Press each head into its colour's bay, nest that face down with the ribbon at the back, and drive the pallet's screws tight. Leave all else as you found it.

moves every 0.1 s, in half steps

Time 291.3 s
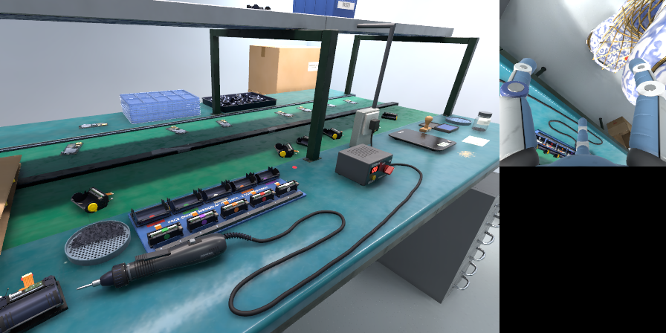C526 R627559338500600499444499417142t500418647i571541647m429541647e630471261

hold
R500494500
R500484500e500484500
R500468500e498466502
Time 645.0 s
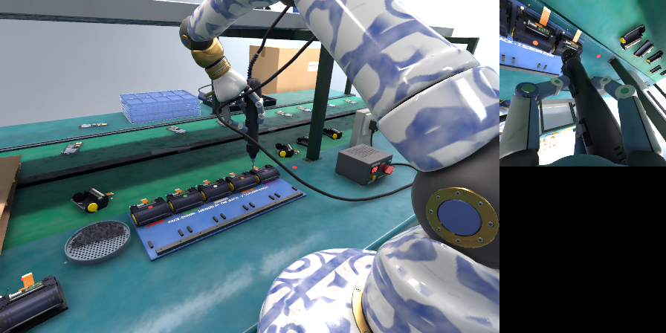C526 R501552426552584514563450560036t500469646i520512649m478509649e515477353

R552468462500502500500m520492490
R575488449500504500500i481489490
R582498442502504500500
R578504444e547448459
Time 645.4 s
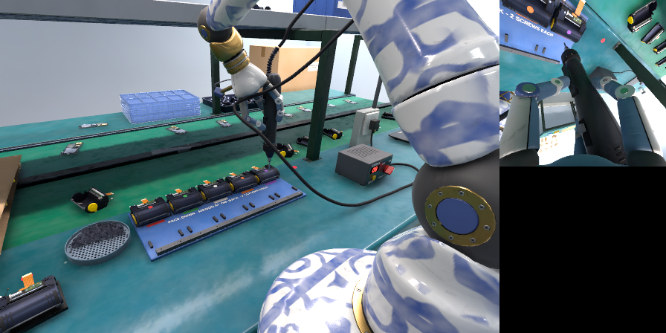C526 R515548417552584515564450558036t500470646i520512649m478509649e524464345

R569512451500504498500
R561516458
R550518464498504500500
R542518469
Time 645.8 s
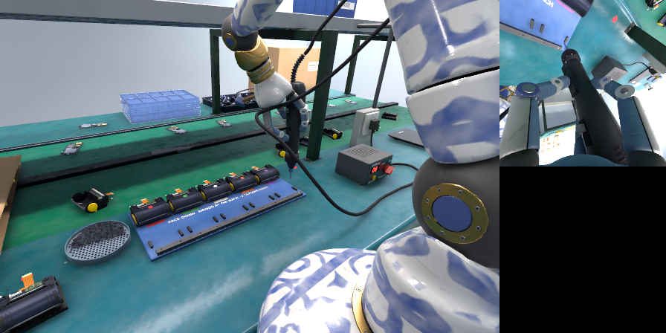C526 R528552407553584514565450556036t500470646i520512649m478509649e531458338

R531514478
R517506487
hold
hold
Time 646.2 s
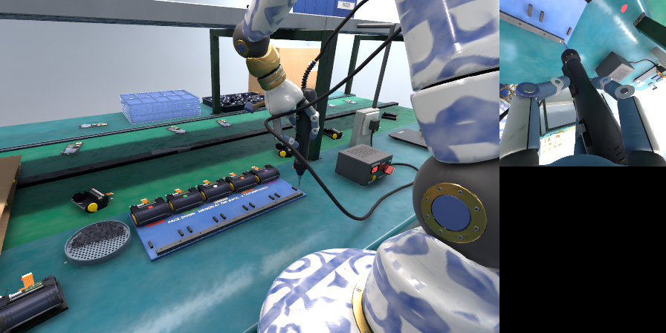C526 R532554404553584513566450556036t500470646i520512649m478509649e532456337

hold
R500498498
hold
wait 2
R500504494
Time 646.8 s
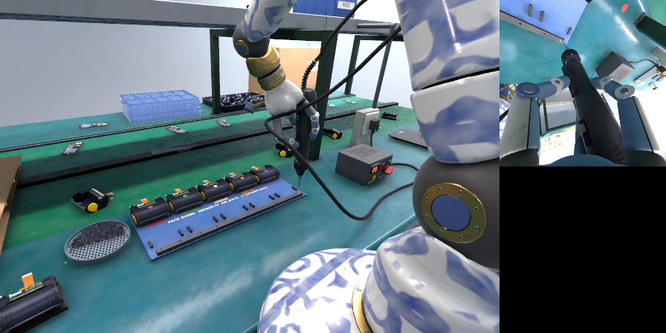C526 R532554404553584513566450556036t500470646i520512649m478509649e532456337

R499512488
R499512490
R500510496
R500508500
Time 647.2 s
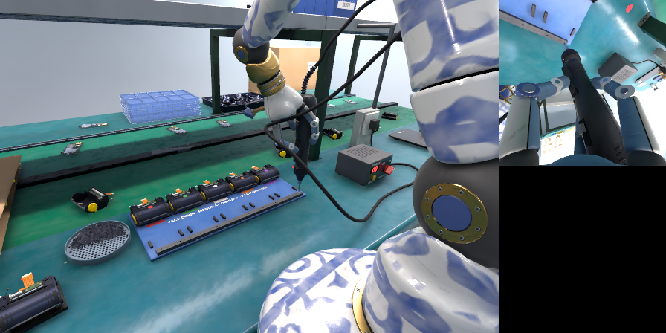C526 R532557403553584513566450556036t500470646i520512649m478509649e532457337

R500506500
hold
hold
hold
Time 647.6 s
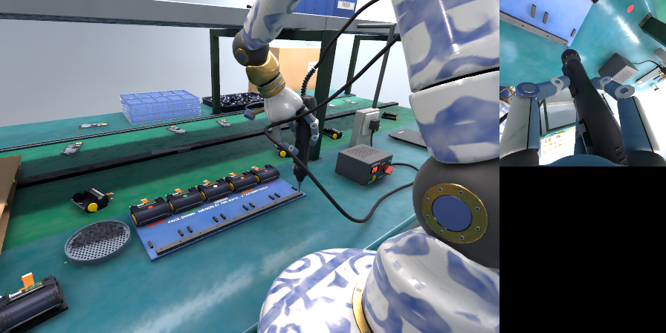C526 R532558403553584513566450556036t500470646i520512649m478509649e532457337

hold
R498482502
R493466511
R478456534
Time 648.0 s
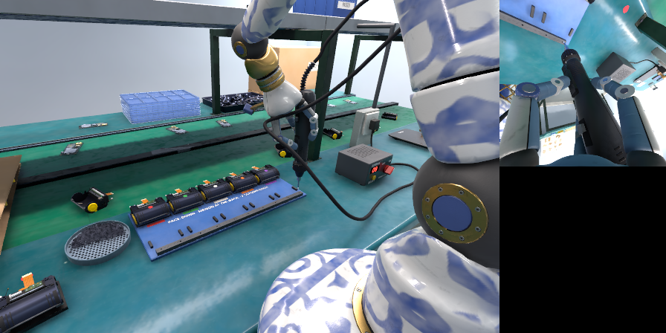C526 R531554404553584513566450556036t500470646i520512649m478509649e532456337

R464458555
R455466569500498498500
R451472576
R449482578
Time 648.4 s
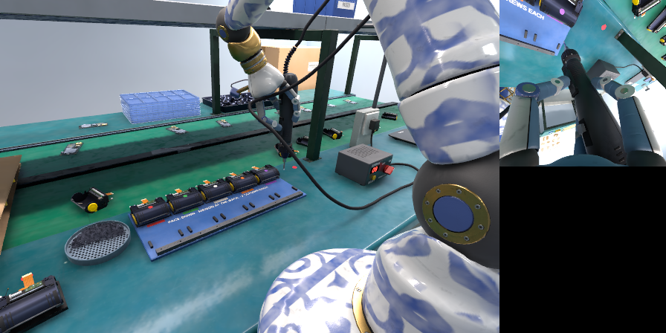C526 R521547419553584513566450557036t500470646i520512649m478509649e527463344

R451492576
R458504563e476558552
R465508551
R478510536
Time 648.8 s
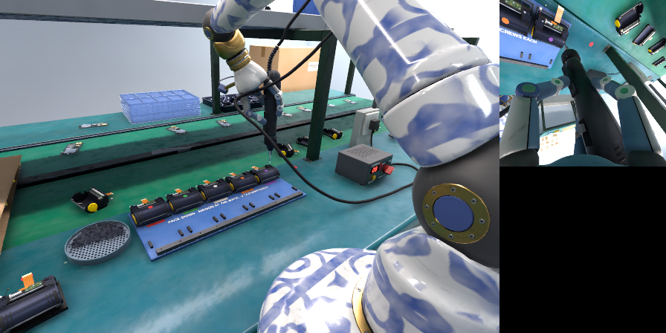C526 R513548432553584512566450557036t500470646i520512649m478509649e521475355

R487510521
R495506508
hold
hold
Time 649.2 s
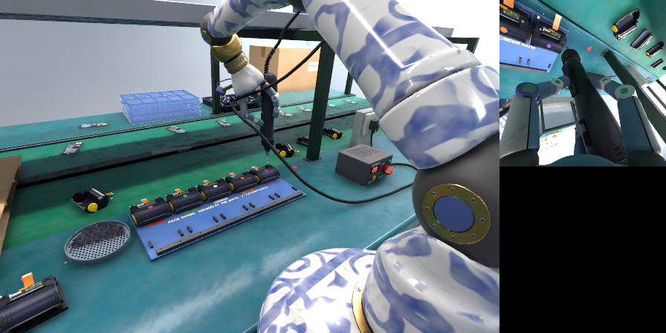C526 R512550434553584513565450557036t500470646i520512649m478509649e520479357

hold
hold
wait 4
R498500498
R496502500
